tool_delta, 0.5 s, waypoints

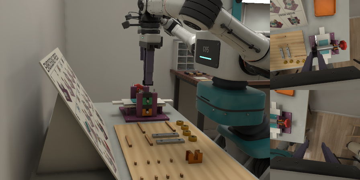R 48 131 1333, 0 100 0, -19 1 98, 60. L 50 174 976, -1 100 1, -19 -1 98, 20. Base. Camera 1122, 0 21 98, 100 -2 0

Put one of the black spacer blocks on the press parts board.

R500500500500500500500 L497413547501499500480 B500500500
